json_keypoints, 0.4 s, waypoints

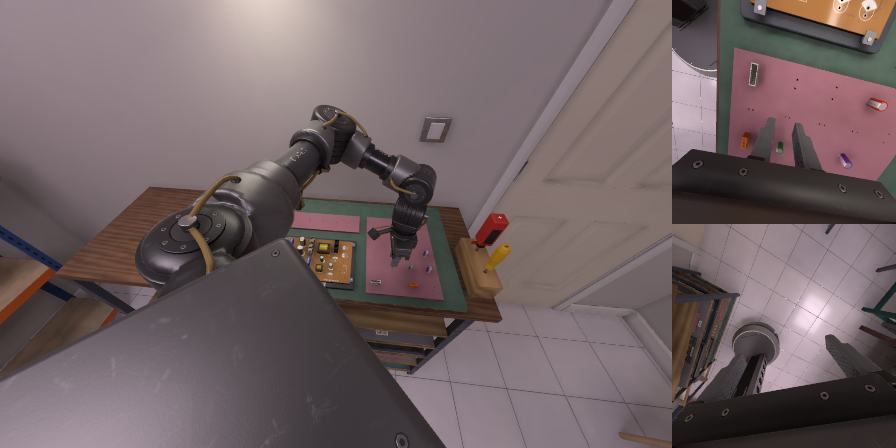R 451 -444 385, 0 0 -100, 0 -100 0, 110. L 496 296 82, -1 0 -100, 67 74 0, 25. Base. Head 54 47. Camera 97 65 690, 40 56 -73, 81 -59 0
{"right": {"points": [450.9, -444.2, 505.2, 451.0, -379.3, 385.2, 450.9, -509.3, 385.3]}, "left": {"points": [496.3, 296.2, 201.9, 510.5, 312.7, 81.8, 480.5, 279.5, 82.0]}, "base": [0.0, 0.0, 0.000], "head": [0.942, 0.813]}

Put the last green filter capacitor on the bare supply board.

{"right": {"points": [451.1, -444.1, 505.3, 451.1, -379.1, 385.3, 451.0, -509.1, 385.3]}, "left": {"points": [547.8, 258.7, 187.9, 562.6, 275.2, 67.9, 532.6, 242.0, 68.0]}, "head": [0.939, 0.813]}
